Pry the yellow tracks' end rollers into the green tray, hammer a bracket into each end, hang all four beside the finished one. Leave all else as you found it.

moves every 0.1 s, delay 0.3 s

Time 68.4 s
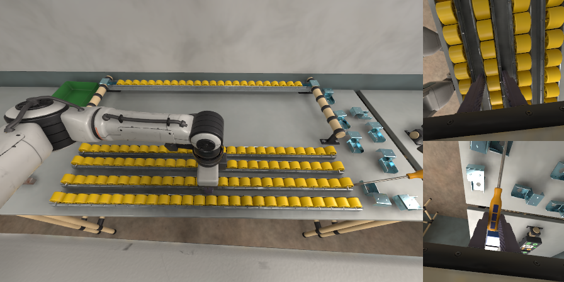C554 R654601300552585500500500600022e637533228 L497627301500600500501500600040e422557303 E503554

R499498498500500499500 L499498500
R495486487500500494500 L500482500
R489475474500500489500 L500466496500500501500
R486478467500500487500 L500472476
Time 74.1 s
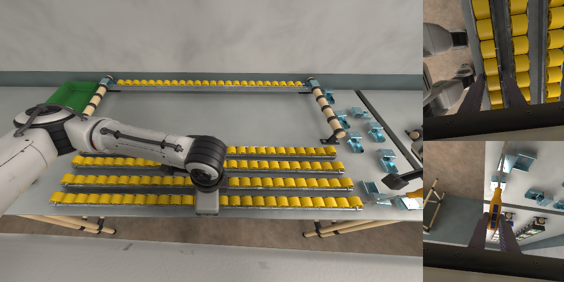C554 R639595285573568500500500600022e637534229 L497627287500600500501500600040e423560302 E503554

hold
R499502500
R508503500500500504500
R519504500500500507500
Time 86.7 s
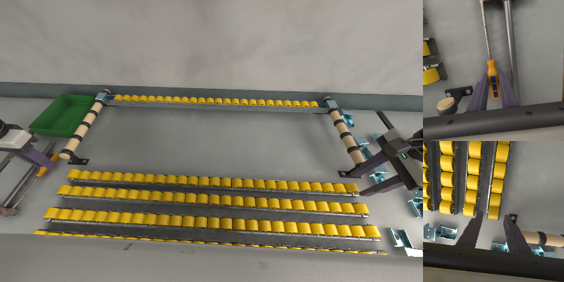C554 R606613296500600500506500600047e636539228 L358627317500600498400500508022e363542245 E503554

hold
hold
L500500500500500500520
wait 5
L500492500
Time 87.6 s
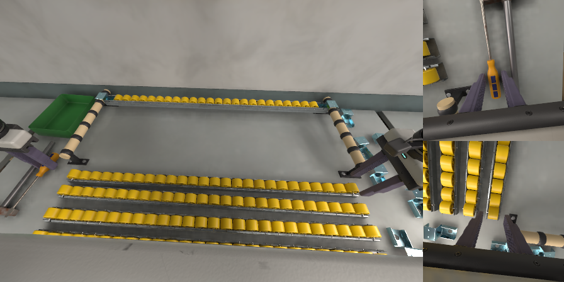C554 R606613296500600500506500600047e636539228 L358627317500600498400500508042e363542245 E503554

L501477499
L504471493501506500500
L511479484501516499500
L517489478500524499500
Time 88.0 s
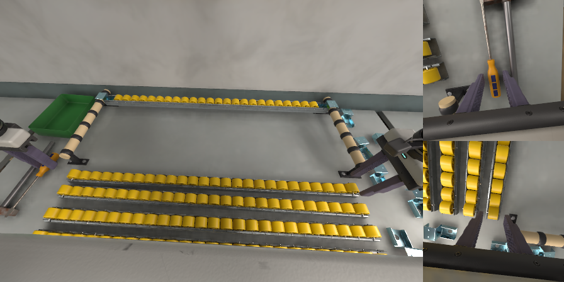C554 R606613296500600500506500600047e636539228 L358623316500600498400500508042e363540244 E503554

L520494478500528499500
L520495482500529499500
L520495486500529499500
L521496489500530500500
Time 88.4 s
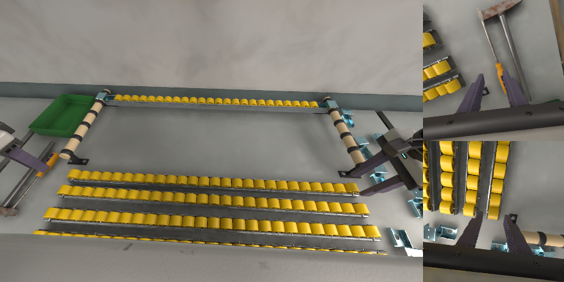C554 R606613296500600500506500600047e636539228 L364616309500600500408500539042e361527237 E503554

L521497491500530500500
L521497494500529500500
L521497497500529499500
L520497500500529499500
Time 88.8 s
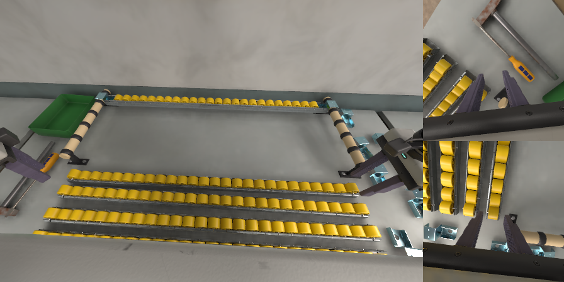C554 R606613296500600500506500600047e636539228 L373614303500600500435500576042e362521234 E503554

L521498503500529500500
L522500507500529500500
L522503513500530500500
L517503513500523500500
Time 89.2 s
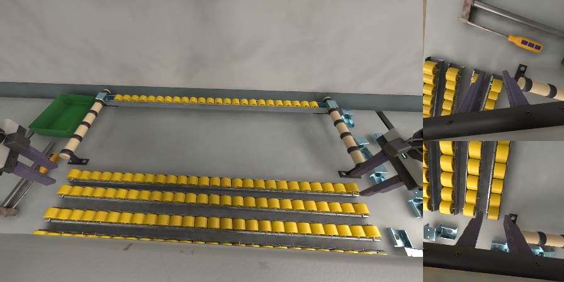C554 R606613296500600500506500600047e636539228 L382613303500600500473500596042e362522235 E503554

L508502507501511500500
hold
hold
hold
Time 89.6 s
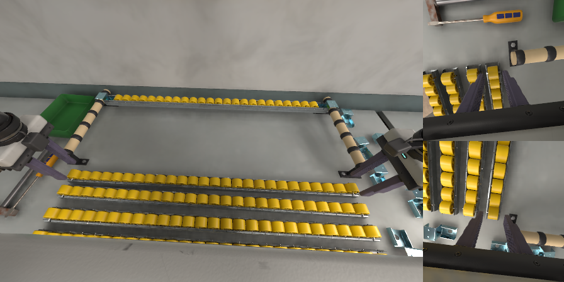C554 R606613296500600500506500600047e636539228 L389614307500600501505499600042e361531239 E503554

R499508500500499500495 L499507499499499499500
R499515499 L498514498
R499517499 L499516498
R500514499 L499513499
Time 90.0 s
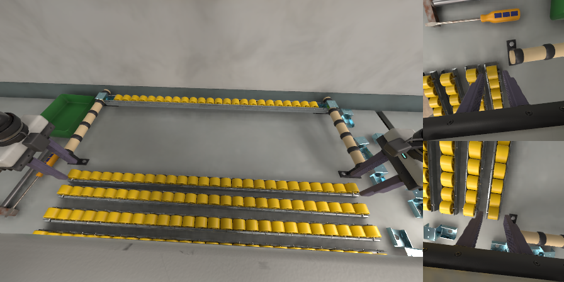C554 R606615296500600500505500600047e636539228 L389615307500600500505500600042e361531239 E503554

R500508500 L500507500
R500503500
hold
hold
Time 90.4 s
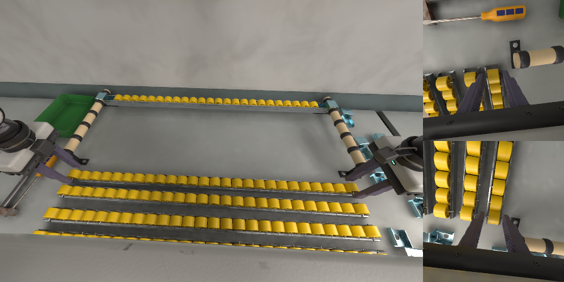C554 R606620296500600500505500600042e636542228 L389620307501600500505500600042e361532239 E503554

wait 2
R500500500500500500460 L500500500499500500460
R500500500500500500460 L500500500499500500460
R500500500500500500460 L500500500500500500460
L500500500501500500472
R500500500500500500461
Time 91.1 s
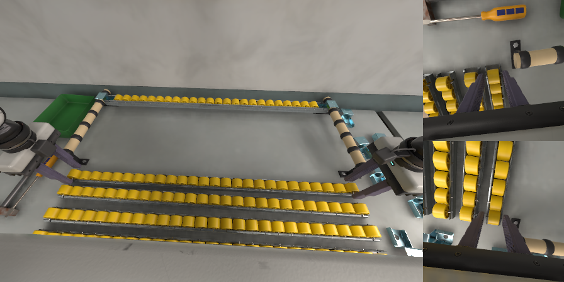C554 R606620296500600500505500600042e636542228 L389620307501600499505501600039e361533240 E503554

hold
R500492500 L500493500
R499479500 L499480500
R487471505500502504500 L496466502
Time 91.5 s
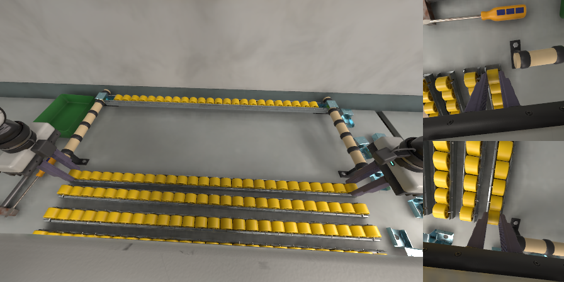C554 R606620296500600500505500600024e636542228 L389620307501600500505500600024e361532239 E503554

R468471513499505511500 L489456504500502501500
R453478519498507515500 L481459513500504503500
R446488522497505515500 L473471525501506504500
R442496522497503514500 L469485537501507505500
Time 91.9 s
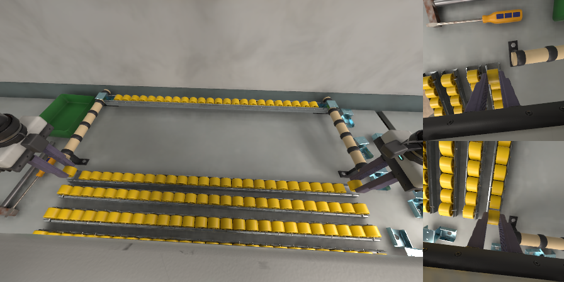C554 R602611297496600500507500600024e635545230 L387610307501600500505500600024e361528238 E503554

R441501522497501512500 L467495544501508505500
R442503520498499510500e476526537 L469501548501507506500e515538542
R442503519498498509500e477515536 L472503550501507506500
R443503518498497507500e474513537 L474505551501506506500
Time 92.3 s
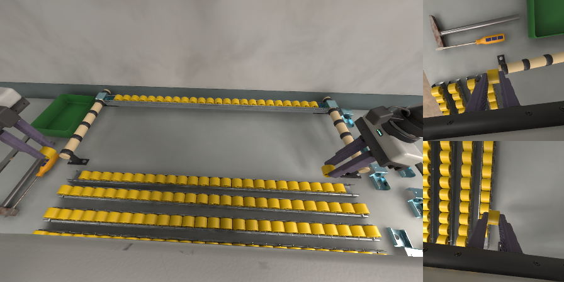C554 R578607306474597496513507599024e626564246 L376599319495600502514499599024e363541247 E503554

R442503516498496505500 L476508551502506506500
R442503515499494503500 L480516548502505505500
R443503513499493501500 L483528544502504505500
R444504512500492499500e465498537 L488536535501503504500
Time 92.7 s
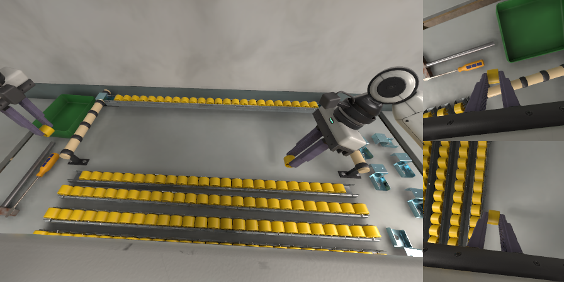C554 R553608314464593491508513599024e614571263 L364600340489599502524500597024e373550268 E503554

R444504511501492496500e463492537 L492536523501502503500
R445504510503491493500 L495532512
R445506511506490489500 L497529504
R451507513508490485500 L499520500
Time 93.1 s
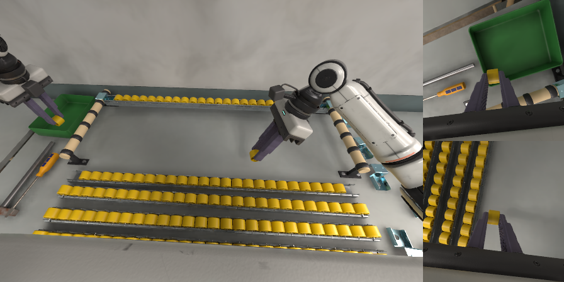C554 R528610320466593485496514599024e597572280 L358612356485599503529501596024e383552281 E503554

R460507516511491482500 L500509500
R472511515511493484500
R484518510509496490500
R494523505505498496500
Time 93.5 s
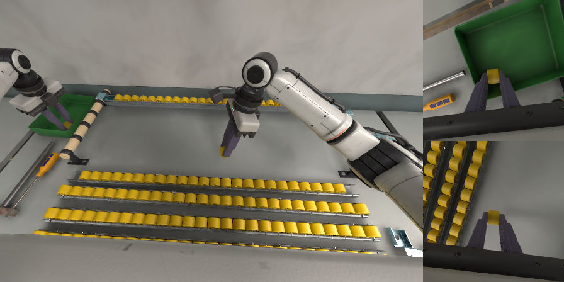C554 R505613325486598490484508598024e572566293 L357622358484599505530500595024e385555282 E503554

R499523502
R500516500500500500500
hold
R500501500
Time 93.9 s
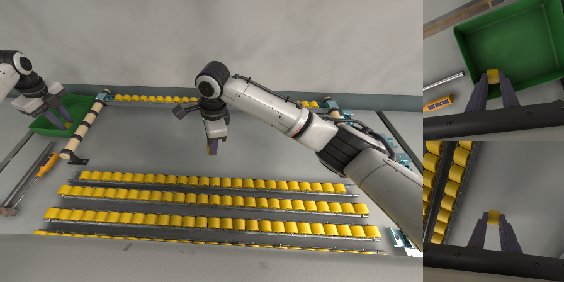C554 R499620329500600500479500598024e565567294 L357622358484599505530500595024e385555282 E503554

hold
R500500500
R500500500500500500518 L500500500500500500516
hold
hold
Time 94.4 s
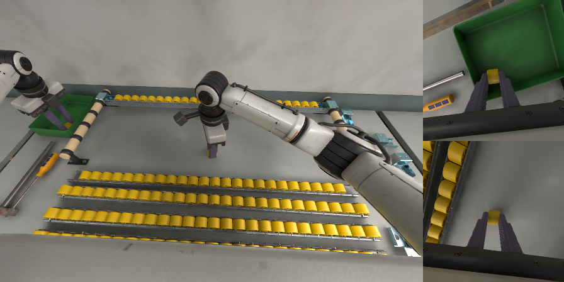C554 R499623329500600500479500598024e565568294 L357622358484599505530500596024e385555282 E503554

hold
hold
hold
R502492500 L501490500
R506478501 L504473500
